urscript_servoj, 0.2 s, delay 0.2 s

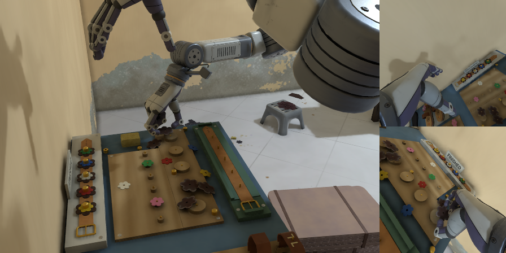R joints 26 50 -33 98 60 -59 -2, 550 -267 19, -6 6 -100, 87 49 -2, 24, tips 17 20 106, 17 74 107, 6 44 66, -10 42 59, -21 41 53. L joints 94 19 -69 89 59 -97 63, 612 28 355, 0 0 -100, -100 0 0, 96, tips 15 12 123, 21 -106 124, 4 -106 125, -13 -107 122, -28 -104 102. Torso joints 705. Base. Camera 608 659 546, -12 -87 -48, -99 14 -1
servoj([0.4548, 0.8642, -0.5737, 1.7160, 1.0534, -1.0302, -0.0314]) # right
rq_move(191) # right
set_thumb([0.017, 0.020, 0.106]) # right
set_index([0.017, 0.074, 0.107]) # right
set_middle([0.006, 0.044, 0.066]) # right
set_ring([-0.010, 0.042, 0.059]) # right
set_little([-0.021, 0.041, 0.053]) # right
servoj([1.6418, 0.3302, -1.2061, 1.5601, 1.0243, -1.7005, 1.0923]) # left
rq_move(0) # left
set_thumb([0.015, 0.012, 0.123]) # left
set_index([0.021, -0.106, 0.124]) # left
set_middle([0.004, -0.106, 0.125]) # left
set_ring([-0.013, -0.107, 0.122]) # left
set_little([-0.028, -0.104, 0.102]) # left
set_torso([0.705])
set_base([0.000, 0.000, 0.0000])

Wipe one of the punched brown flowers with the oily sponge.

servoj([0.4074, 0.8792, -0.5726, 1.7563, 1.0293, -1.0042, -0.0048]) # right
rq_move(231) # right
set_thumb([0.016, 0.023, 0.106]) # right
set_index([0.017, 0.070, 0.106]) # right
set_middle([0.006, 0.044, 0.067]) # right
set_ring([-0.010, 0.041, 0.059]) # right
set_base([0.000, 0.000, 0.0001])
